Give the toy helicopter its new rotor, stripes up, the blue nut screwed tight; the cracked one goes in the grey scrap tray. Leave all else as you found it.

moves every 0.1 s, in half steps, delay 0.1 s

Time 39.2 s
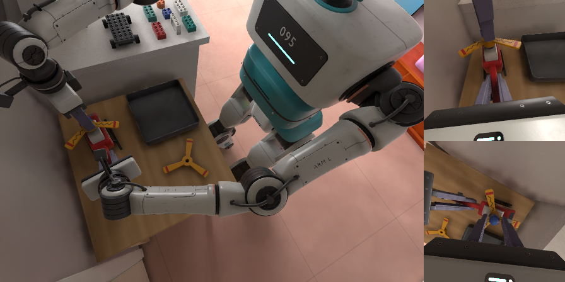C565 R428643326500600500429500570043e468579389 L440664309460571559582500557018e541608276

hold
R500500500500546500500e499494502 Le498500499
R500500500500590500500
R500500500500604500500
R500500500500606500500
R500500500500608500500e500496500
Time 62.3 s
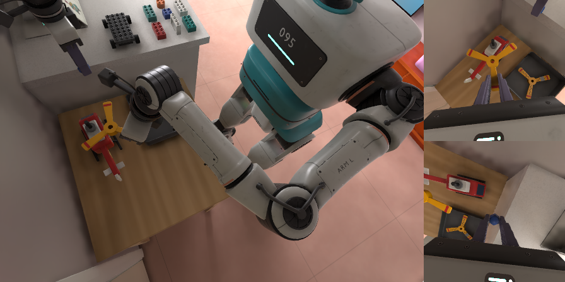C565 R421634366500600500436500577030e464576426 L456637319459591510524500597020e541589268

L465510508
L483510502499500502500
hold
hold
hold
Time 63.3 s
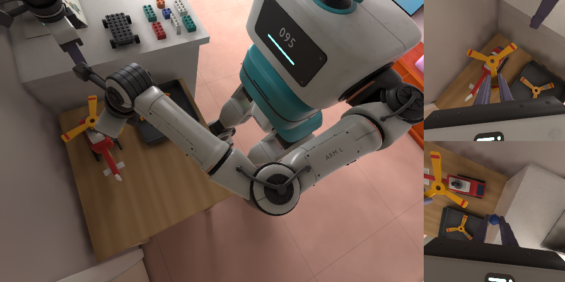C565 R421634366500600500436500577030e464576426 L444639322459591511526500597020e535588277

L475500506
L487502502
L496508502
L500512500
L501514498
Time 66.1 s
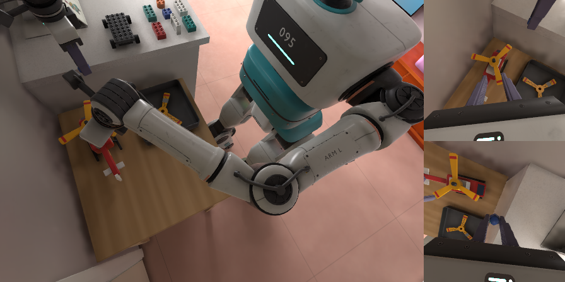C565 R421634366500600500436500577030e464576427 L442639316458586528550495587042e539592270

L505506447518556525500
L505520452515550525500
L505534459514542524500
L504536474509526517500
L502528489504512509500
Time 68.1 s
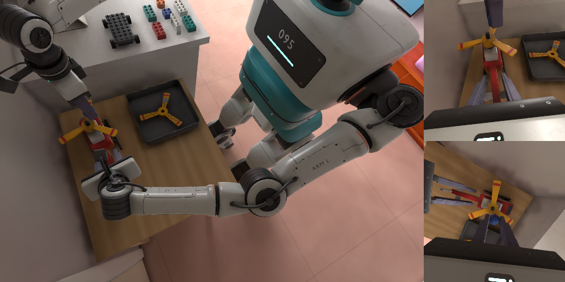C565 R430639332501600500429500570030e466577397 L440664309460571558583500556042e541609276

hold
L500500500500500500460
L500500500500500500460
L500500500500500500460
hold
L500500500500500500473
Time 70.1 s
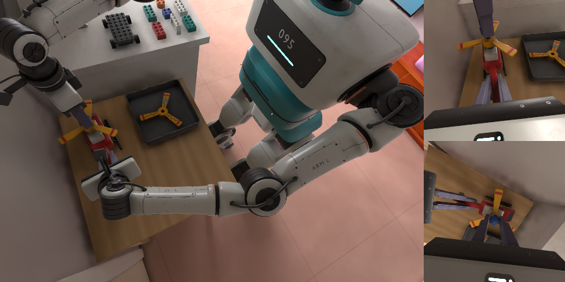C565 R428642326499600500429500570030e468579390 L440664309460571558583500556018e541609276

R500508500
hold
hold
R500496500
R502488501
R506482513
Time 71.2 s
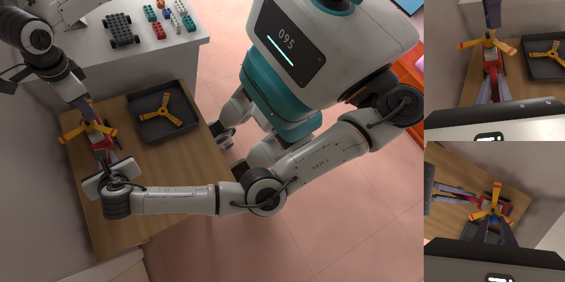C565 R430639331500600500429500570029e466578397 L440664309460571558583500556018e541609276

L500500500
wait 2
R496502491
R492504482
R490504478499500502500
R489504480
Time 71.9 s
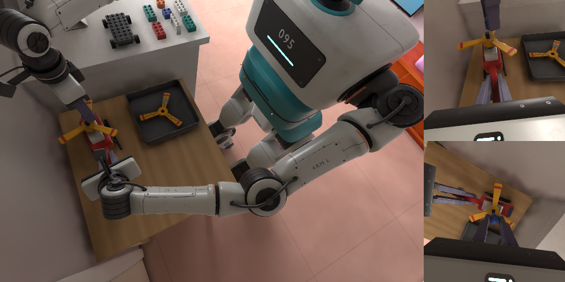C565 R429640329501600500429500570029e467578393 L440664309460571558583500556018e541609276

R493506489
R498508496
R498510499
R500510500
R500510500
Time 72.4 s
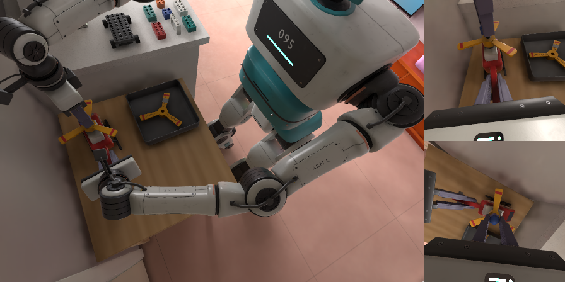C565 R428642327500600500429500570029e468579390 L440664309460571558583500556018e541609276

R500508500
hold
hold
R500498500
R501490503
R505484512
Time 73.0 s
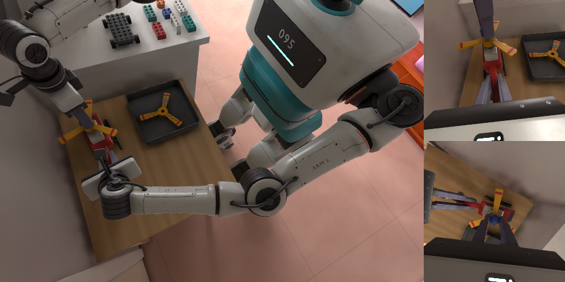C565 R428642327500600500429500570029e467579391 L440664309460571558583500556018e541609276

R510480522e489486531
R513482526e488486532
R511490525
R506500510502500497500
hold
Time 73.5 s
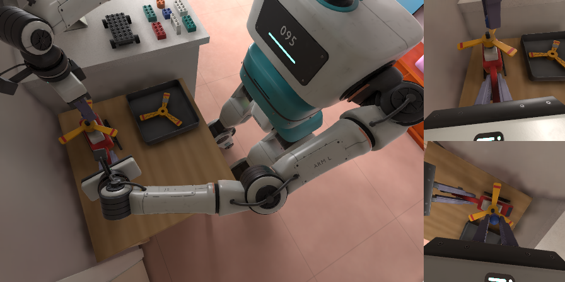C565 R430639331500600500429500570029e465577397 L440664309461571558583500556018e541608277

hold
hold
R496502491499500502500
R492504482
R493504477
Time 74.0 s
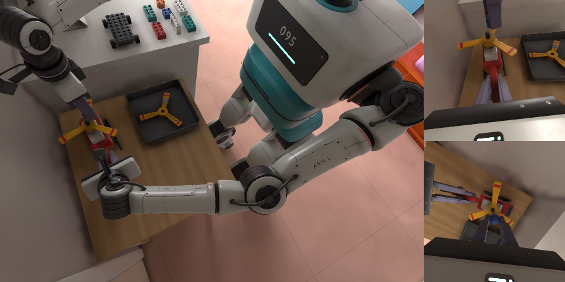C565 R429640330500600500429500570029e466577395 L440664309460571558583500556018e541608277

R493504480499500502500
R495506488
R496508495
R498510499
R500510500
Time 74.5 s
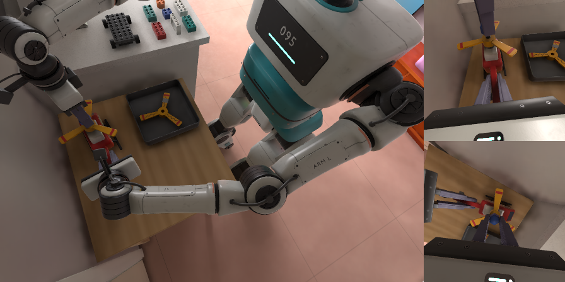C565 R428641327499600500429500570029e467578391 L440664309460571558583500556018e541608277

R499508502
R500508500
hold
R502506501
hold
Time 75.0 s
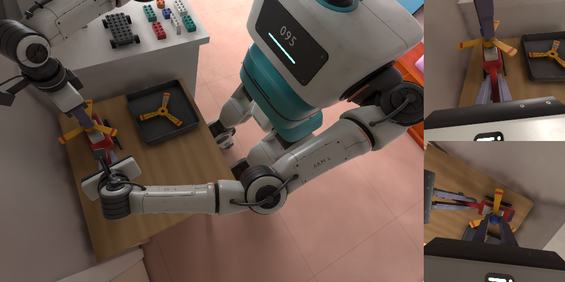C565 R428642327499600499429500570029e467579391 L440664309460571558583500556018e541608277

hold
R500498500
R501490503
R505484512
R510480522
R511482525500498496500
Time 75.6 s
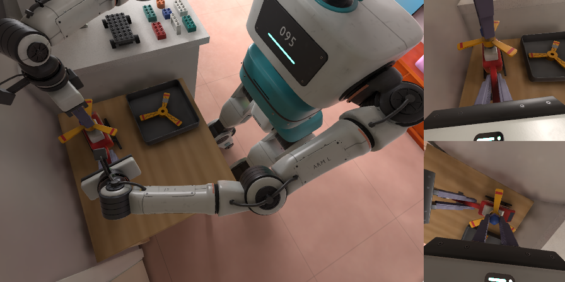C565 R428641328498600500430499571029e466578395 L440663310460570559583501555018e541608276

R509490524
R506498510
hold
hold
hold
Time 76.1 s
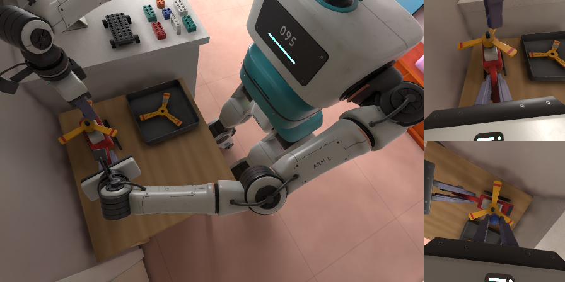C565 R430639332500600500429500570029e465578398 L440664309461571558583500556018e541608276

R494502490
R491504481
R491506476
R492504479501500503500
R494506487
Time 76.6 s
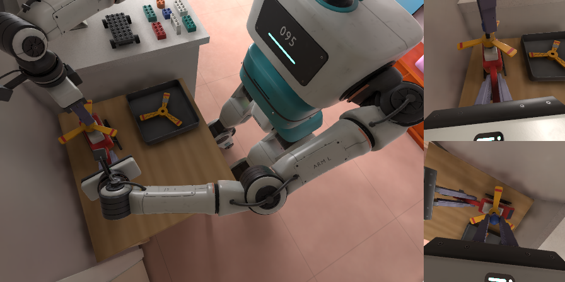C565 R428640327500600500429500570029e468578391 L440664309461571558583500556018e541608276

R496506495
R500510500
R500510500
R500510500
R501508498
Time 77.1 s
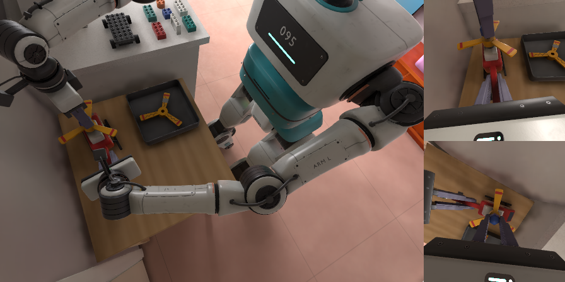C565 R428642326500600500429500570029e468579390 L440664309460571558582500557018e541608276

hold
hold
R500498500
R502490501
R505484512
R510480522
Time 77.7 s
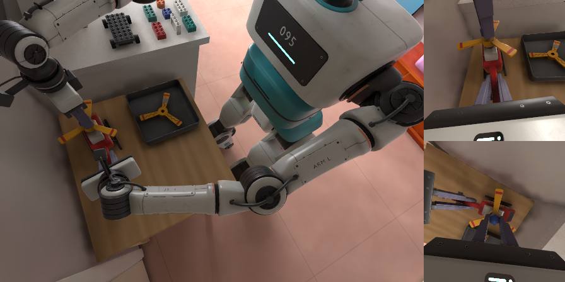C565 R428642327499600501429499571029e467579391 L440664309460570559583500556018e541608276

R513484526
R509490524
R506500510
R502500504499500497500
hold
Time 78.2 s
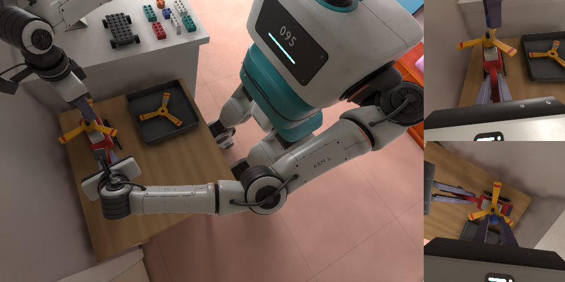C565 R430639331500600500429500570029e465578398 L440664309460571558583500556018e541608276

hold
R496502491502500501500
R492504482
R491502476
R490502478
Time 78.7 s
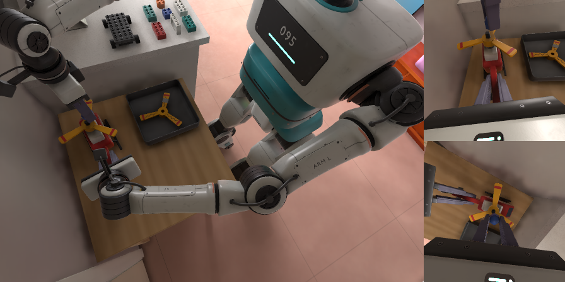C565 R429640329501600501429500570029e467578392 L440664309460571558583500556018e541608276

R494504487
R498508496499500502500
R500510500
R500510500
R500510500e500496500 Le500502500
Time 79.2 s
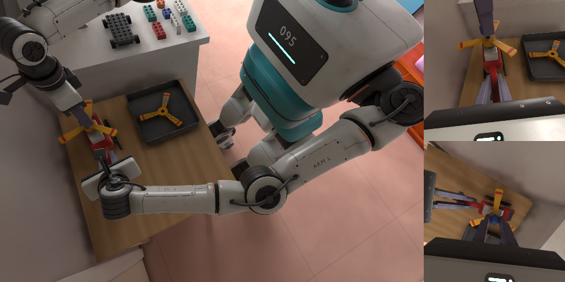C565 R428641327500600500429500570029e468579390 L440664309460571558583500556018e541608276

R500508500
hold
hold
R500504500502546501500
R500504500502590501500
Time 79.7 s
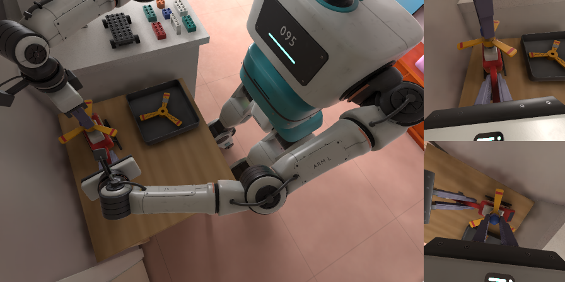C565 R428642327500600500432500574029e468578390 L440664309460571558583500556018e541608277

R500504500500606500500
R499504502500608500500
R499504502502608501500e499500502
R499504502502608501500
R499504502500608500500
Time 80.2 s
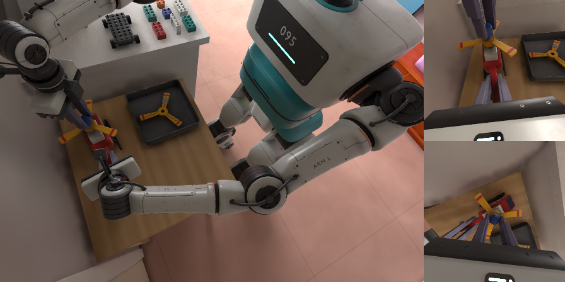C565 R428642326500600500526500597029e468579390 L440664309460571558583500556018e541607277

R501504503502606501500e498500503
R501504503502606501500
R499504502500608500500
R499504502500608500500
R501504503500606500500e500498500 Le499502497
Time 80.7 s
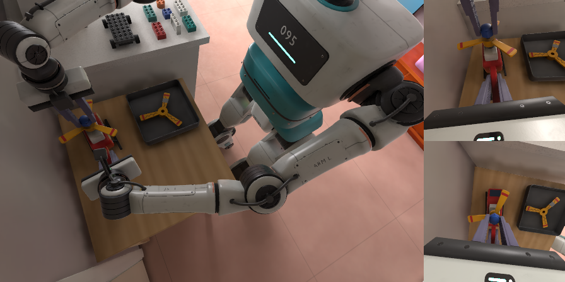C565 R428643326500600500596500528029e468580390 L440664309460571558583500556018e541608277

R501504503500606500500
R501504503500608500500
R501504503500608500500
R502504501500606500500
R502504501500606500500e498500499
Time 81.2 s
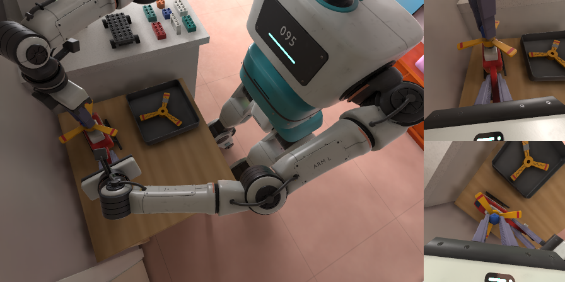C565 R428643327499600500575500433029e468580391 L440664309460571558583501556018e541608276

R502504501500608500500
R500504500500608500500
R500504500500606500500e498498499
R502504501500606500500
R502504501500608500500
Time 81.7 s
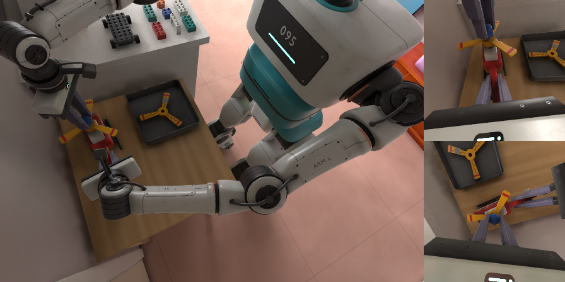C565 R428643327500600500482500402029e468580390 L440664309461571558583500556018e541608276

R502504501500608500500
R502504501500606500500
R500504500500606500500e500502500
R500504500500606500500
R500504500500608500500
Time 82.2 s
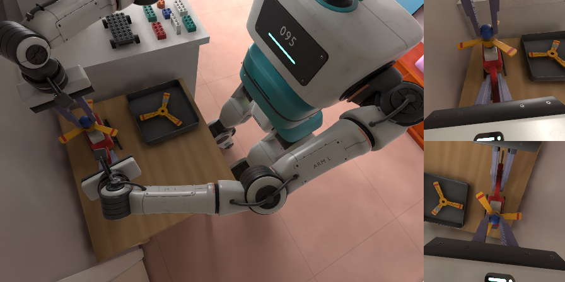C565 R428643327500600500407500464029e468581390 L440664309461571558583500556018e541608277

R500504500500600500514e499498502
R500504500500562500500
hold
hold
hold
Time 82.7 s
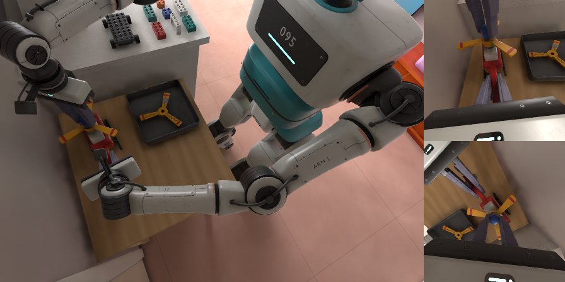C565 R428643327500600500402500521035e468580390 L440664309461571558583500556018e541608276

hold
hold
hold
R500500500500456500500
R500500500500410500500
R501500498500394500500
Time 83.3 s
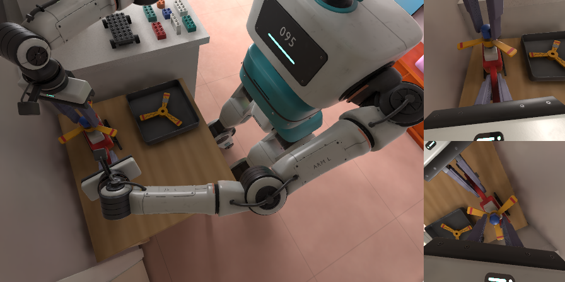C565 R428644327500600500400500497043e468581390 L440664309460571558583500556018e541608276

R501500498500392500500
R500500500502392501500e500494500
R500500500502394501500
R500500500501394498500
R500500500501394498500
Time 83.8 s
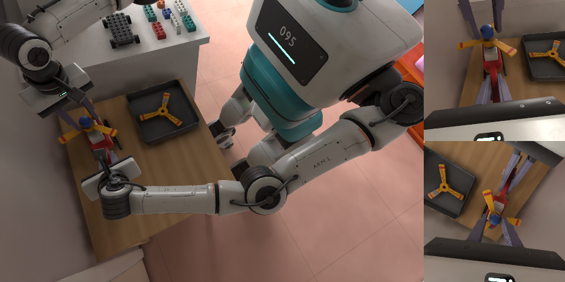C565 R428643327499600500450500413043e468580390 L440664309460571558583500556018e541608276

R500500500500392500500
R502500501500392500500e498496503
R500500500500394500500
R500500500500394500500
R500502500501394498500
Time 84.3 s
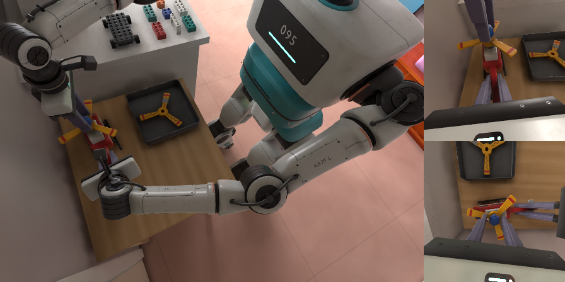C565 R428643326499600500549500413043e468580391 L440664309460571558583500556018e541607277

R500500500501394498500e500494496
R501500498500392500500
R500498500499392502500
R500498500500394500500
R500500500502394501500
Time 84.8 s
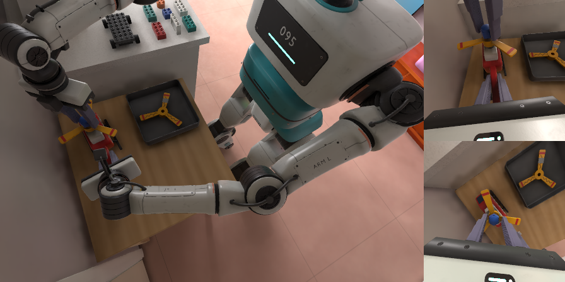C565 R428643326500600500600500497043e468580390 L440664309460571558583500556018e541608276

R500500500502392501500e498496499
R500500500500392500500
R498500499500394500500
R500500500500394500500
R500500500500394500500e500494500 Le503502499
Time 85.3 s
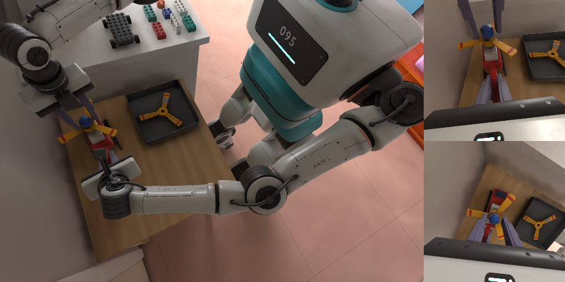C565 R428644326500600500554500584043e468580390 L440664309460571558583500556018e541608276

R500500500500394500500
R501500498500392500500
R500500500500400500500
R500500500500438500500
hold
